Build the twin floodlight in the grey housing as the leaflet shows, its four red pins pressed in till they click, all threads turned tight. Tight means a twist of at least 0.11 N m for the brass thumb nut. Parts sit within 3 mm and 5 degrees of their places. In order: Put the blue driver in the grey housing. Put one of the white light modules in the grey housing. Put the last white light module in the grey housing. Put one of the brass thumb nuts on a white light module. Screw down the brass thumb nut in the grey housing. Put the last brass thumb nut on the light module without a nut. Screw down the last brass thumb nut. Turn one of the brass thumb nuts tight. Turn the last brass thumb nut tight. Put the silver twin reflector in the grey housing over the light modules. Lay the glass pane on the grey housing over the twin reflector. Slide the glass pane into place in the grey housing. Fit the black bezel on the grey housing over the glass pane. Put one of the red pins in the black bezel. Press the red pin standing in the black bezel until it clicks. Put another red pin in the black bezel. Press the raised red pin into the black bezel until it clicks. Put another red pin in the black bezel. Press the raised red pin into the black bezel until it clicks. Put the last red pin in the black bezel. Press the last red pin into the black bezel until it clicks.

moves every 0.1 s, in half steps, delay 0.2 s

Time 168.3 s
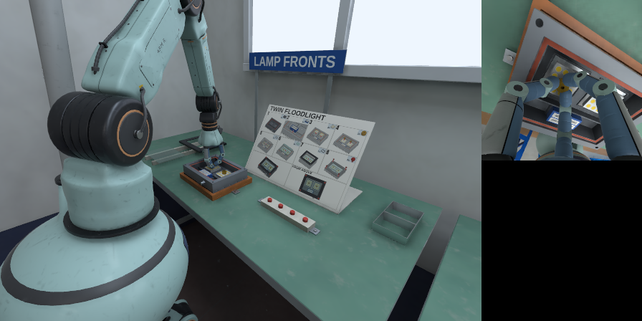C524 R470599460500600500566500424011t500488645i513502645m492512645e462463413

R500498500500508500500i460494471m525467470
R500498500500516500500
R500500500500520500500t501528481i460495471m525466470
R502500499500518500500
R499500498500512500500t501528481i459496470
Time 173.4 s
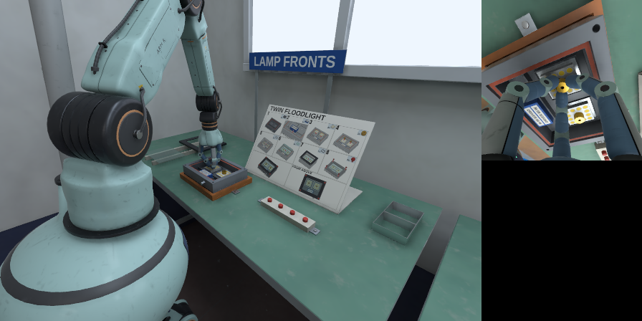C524 R469598460500600500598500480012t500487646i512507646m486508646e462463413

Ri466482471
Rm536481469
R502498499500508500500i466483471
R502498499500518500500
R502498499500524500500
R502498499500526500500
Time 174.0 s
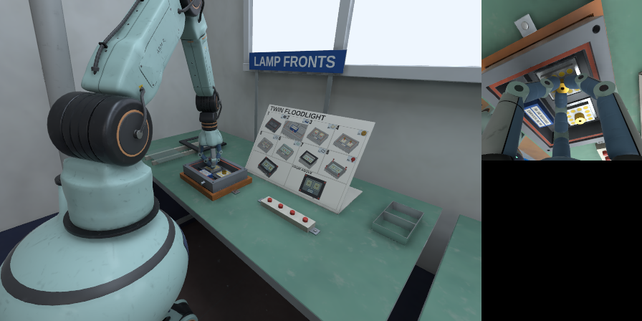C524 R469599460500600500598500478010t500489645i512505645m486507646e462464413

R502498499500526500500
R502498499500526500500i464486471
R503498500500526500500
R503498500502526499500t500527482i463489471m532477470
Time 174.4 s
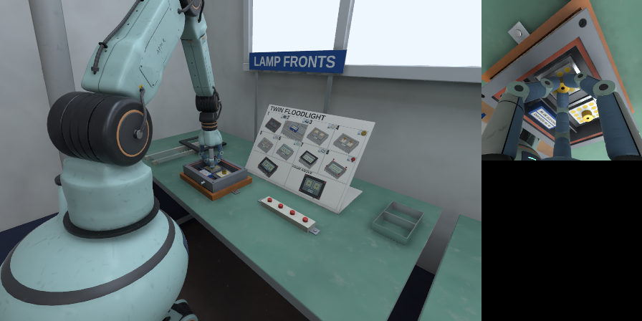C524 R469599460500600500591500458010t500489645i513503645m489509645e462464413

R503498500502526499500
R503498500500526500500i461491470m531475470
R502498499500526500500
R502498499500526500500i460493470m529473470
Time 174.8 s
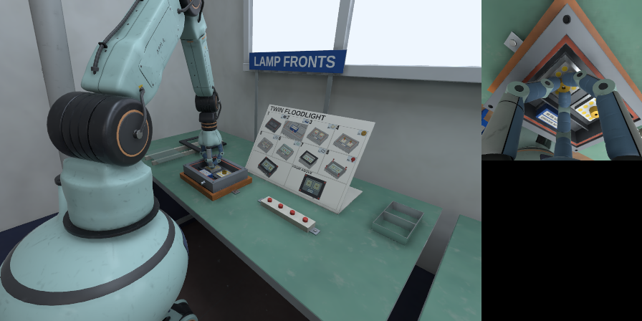C524 R469599460500600500582500442010t500489645i514501645m491511645e461464413

R503498500500526500500i460494470m528471469
R503498500500526500500
R503498498500518500500t501526482i459496470m527469468
R503498498t501526482i459497471m526469470
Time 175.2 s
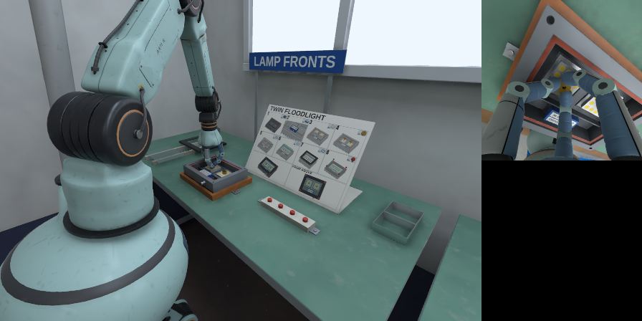C524 R469599460500600500569500428010t500490645i515500645m492512645e461464413

R500498497500504500500t501526482i460499472m526468470
R500498497
Rt501526482i461501472m526466469
Rt501524484i463499474m527469470
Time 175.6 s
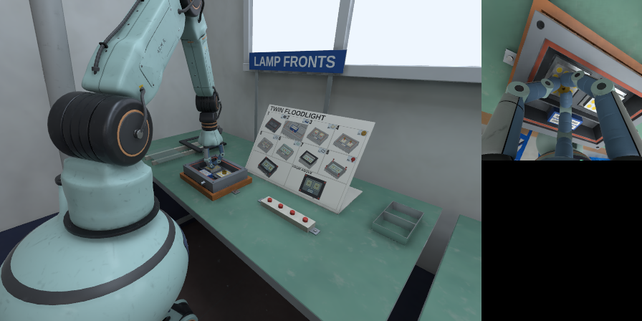C524 R469599461500600500565500424010t500490645i512499644m491513645e461464413

Rt501511494i482496490m515485489
Rt500499500i501500500m500500501
Rt500498500i502502500m498501500
Rt500496499i503504500m496502500
Rt500493500i505507501m492501500
Rt500491501i505511502m491499501
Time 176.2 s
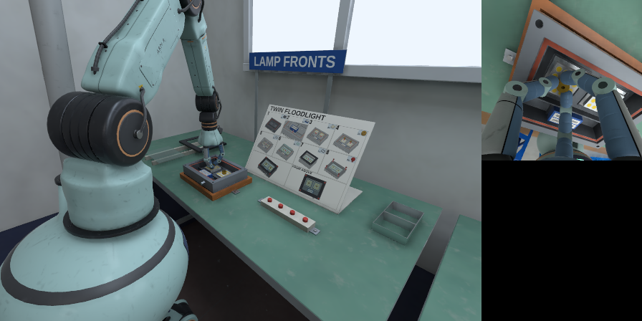C524 R469598460500600500565500424015t500486646i515498644m490514646e461464413

Rt500494501i503510502m494497501
R500500500500498500500i501506501
R500500500500468500500m498498501
R500500500500426500500
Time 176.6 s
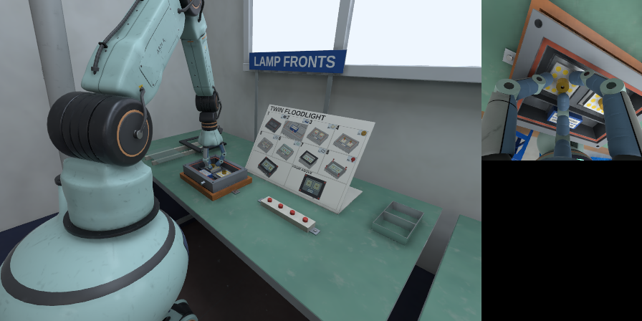C524 R470598460500600500565500424028t500478646i519510646m482512646e462463413

R500500500500430500500m499499500
R500500500500468500500m499500500
hold
Rt500501500i499500500m502499500
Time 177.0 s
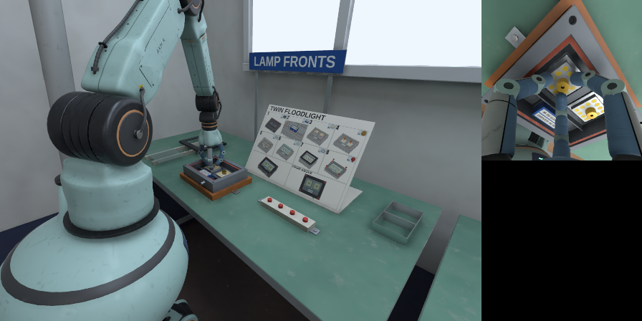C524 R469598460500600500590500456028t500478646i519511646m480510646e462463413

Rt500504500i496498500m504498500
Rm504498500
Rt500504500i496498500m504498500
Rt500504500i496498500m504498500
Rt500504500i496498500m504498500
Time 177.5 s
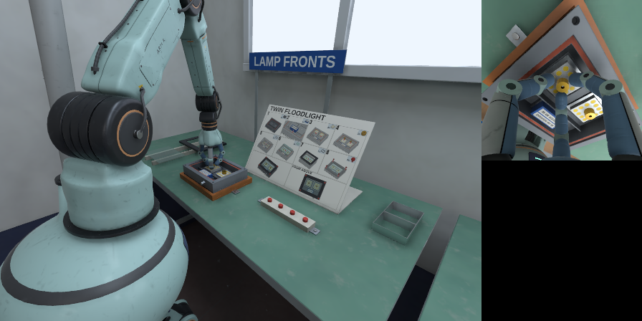C524 R469598460500600500590500456021t500481646i516509646m484509647e462463413

Rt500504500i496498500m505498500
Rt500504501i501500500m500501500
Rt500501499i496498498m504498498
Rt500513492i481489488m519490488
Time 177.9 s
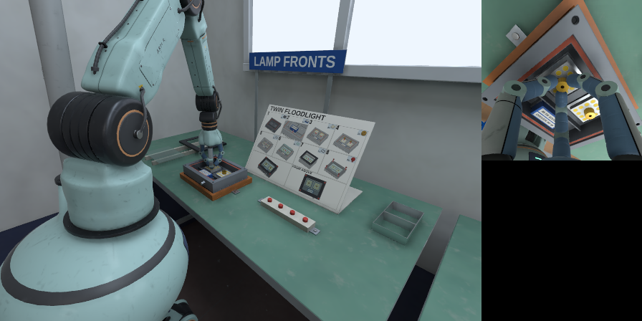C524 R470598460500600500590500456015t500485646i514508647m486507647e462463412

Rt500523485i468482476m531482476
Rt500528481i464480468m536480468
hold
Ri465481469
Rm535480469
R500500500500506500500
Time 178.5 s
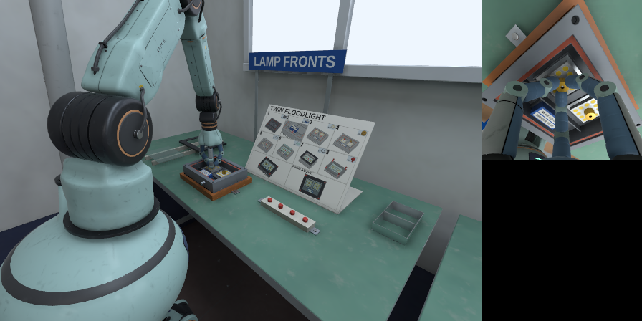C524 R469598460500600500590500456011t500488645i512507646m488507646e462464413

R500500500500516500500
R500498500500522500500
R500498500500524500500
R500500500500524500500
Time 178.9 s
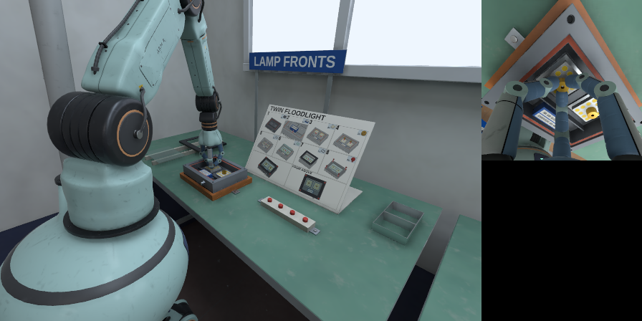C524 R469598460500600500585500447011t500488645i513506646m489507646e462464413

R501500502500524500500
R501498502501524502500i463484469m532478470
R501498502501522502500
R501500502500516500500i462486469m530476470
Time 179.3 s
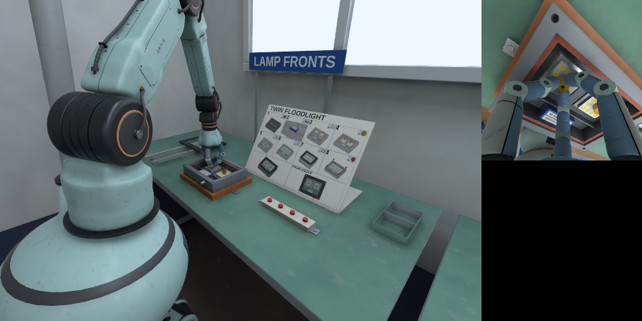C524 R469599460500600500576500435011t500488645i514504646m491509646e461464413

hold
Ri461487469m529474470
hold
Ri460488469m529473470
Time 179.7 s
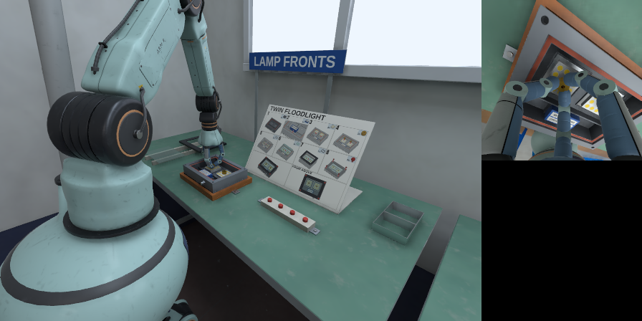C524 R469599460500600500570500428011t500488645i514503646m491510646e462464413

hold
R502498503t501527482i460489469m528472470
hold
R504500502t501526482i460488468m533481471
R500504490t500520486i472482474m530496479
Rm531497478
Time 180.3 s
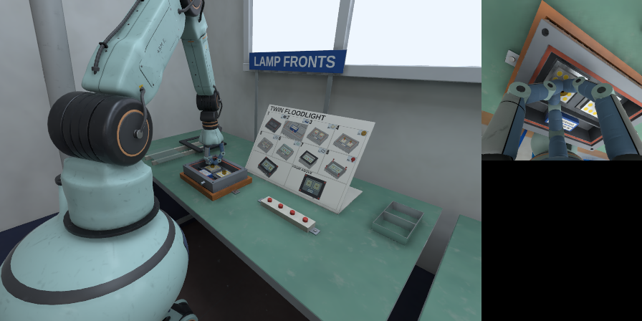C524 R471598462500600501569500428000t500494642i504504643m491490640e462464413

hold
hold
Ri474483474
hold
Rt500491504i507502504m502514507
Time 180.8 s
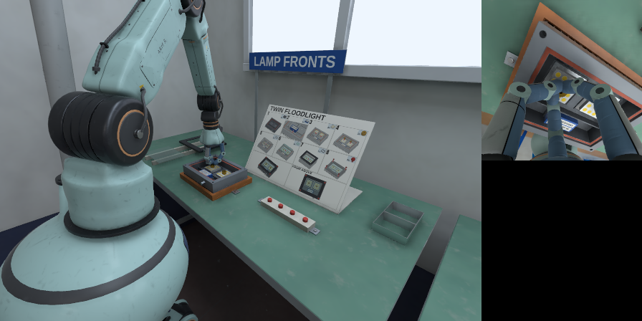C524 R471598462500600501569501428000t500494642i504504642m491490640e462464413

hold
Rt500484504i515506504m488516506
R498506491i513507502m489516504
Ri510506501m489517504
Ri504502500m492513502
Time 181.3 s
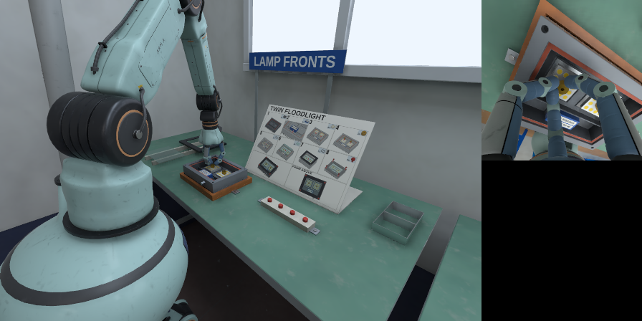C524 R470598461500600500569500428020t500481646i516509647m483497644e462464413

Rm500510501
Rm502506500
R499500498500476500500m503503500
R498500497500432500500i499500500
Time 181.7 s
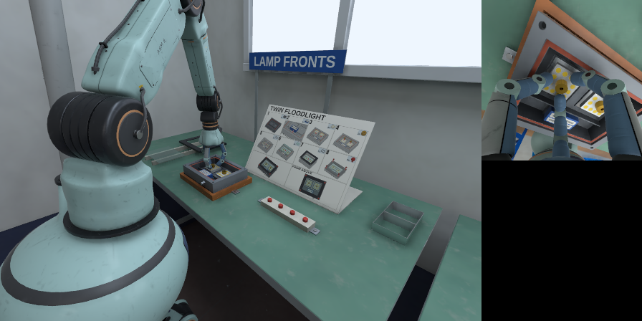C524 R470598461500600500569500428030t500478647i520511647m479512647e462464413

R498500497500426500500t500505500i496498500m504497500
R497502500500460500500
Rt500505500i496497500m504497500
R500500500t500505500i496497500m504497500
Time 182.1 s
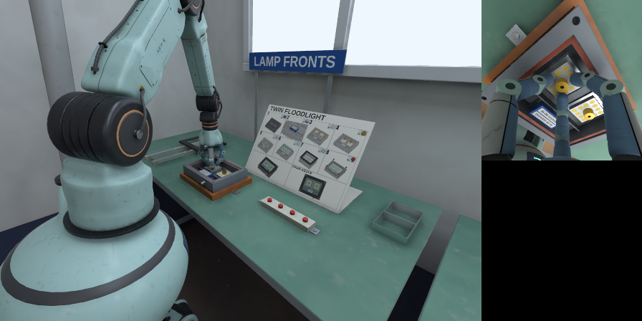C524 R470598460500600500592500461023t500481647i517510647m483511646e462464413

Rt500505500i496497500m504497500
Rt500505500i496498500m504497500
Rt500501499i498499499m501499499
Rt500507496i490495495m509494495
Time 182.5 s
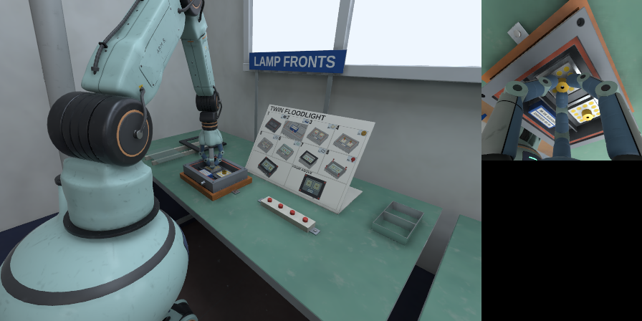C524 R470598460500600500592500461015t500486647i514508647m486508647e462463412

Rt500514492i482490488m518490489
Rt500518490i477487484m522487485
Ri478487485
Rm521488486
R500500500500506500500m521489486
R500500500500516500500
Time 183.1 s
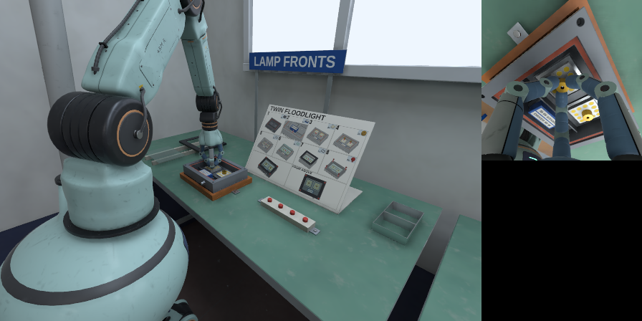C524 R470598460500600500592500461012t500488646i512507646m487507646e462464413

R500500500500524500500
R500500500500528500500
R500500500500528500500
R500500500500528500500
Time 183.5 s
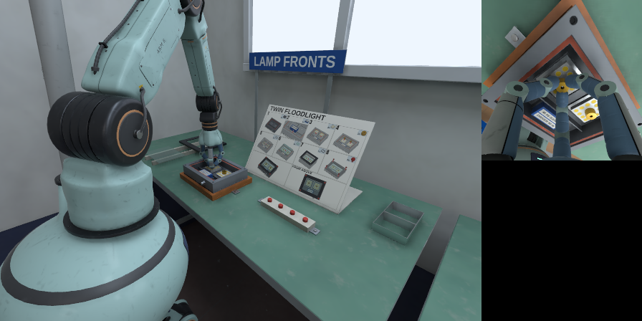C524 R470599460500600500588500452011t500488646i513506646m488508646e462464413

R500500500500528500500i477491486m518486487
R500500500500528500500
R500500500500528500500i476493486m517484488
R500500500500528500500
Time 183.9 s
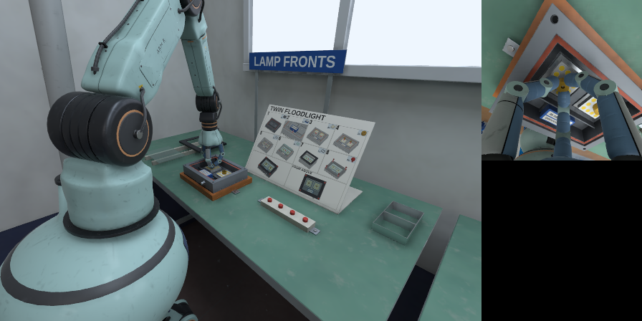C524 R470599460500600500574500432012t500488646i514504646m490510645e462464413

R500500500500528500500i475494485m516482487
R500500500500528500500i475495486m515480487
R499498498500522500500
Ri475497487m515479487
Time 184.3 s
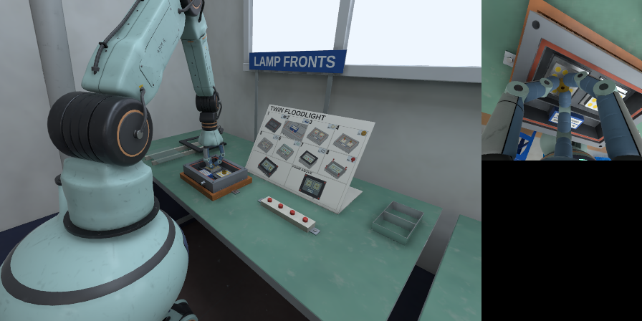C524 R470599460500600500558500419011t500488646i513503645m490512646e462464413

Ri474499487m515479486
hold
hold
R502500499500512500500i473499486m518484486
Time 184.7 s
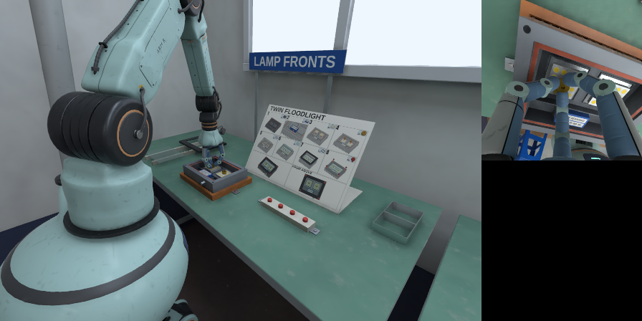C524 R469598460500600500552500415011t500488646i514503646m488507646e462463413

R502500499500524500500
R500498500500530500500
R499500498500530500500i473501486m518482486
R500500497500530500500
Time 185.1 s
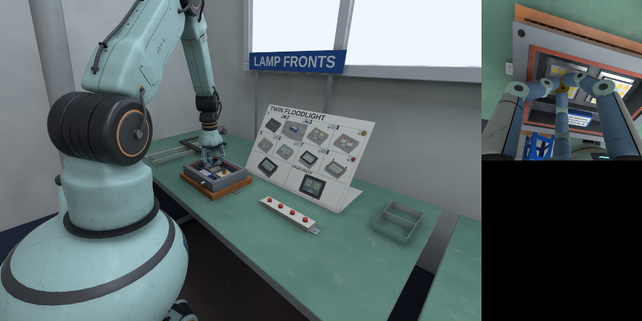C524 R470598461500600500543500410011t500488646i514502646m487508646e462464413

R501498494498530501500t501512493m519495489
R499500488498528501500t500511493i477496486m515503493
R496500488498526501500t500510494i477498487m516502493
R496500488497518500500t500510494i478497487m515502493
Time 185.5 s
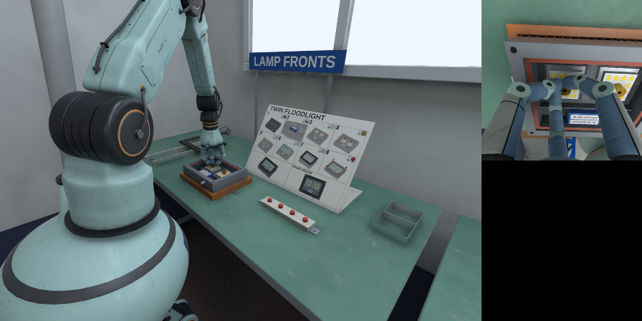C524 R470598462500600501520501402003t500493643i510504645m492494640e462464413

Rm515502493
R493502488
R493502488498500501500
Ri479501488m516500491
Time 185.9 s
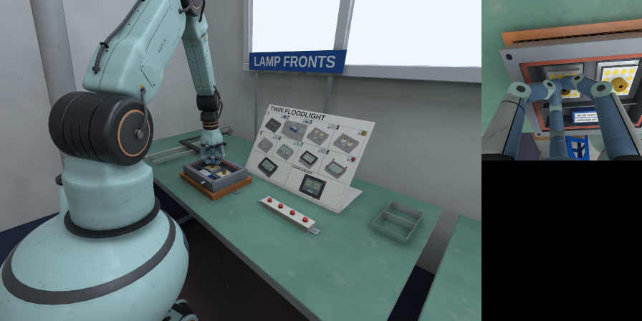C524 R471598462500600501512501401001t500494643i509501644m492494640e462463413

R493504488i480499488m515502493
Rt500508495i481500490m514502494
Rt500506497i488497493m511502496
Rt500502499i495500498m504500499
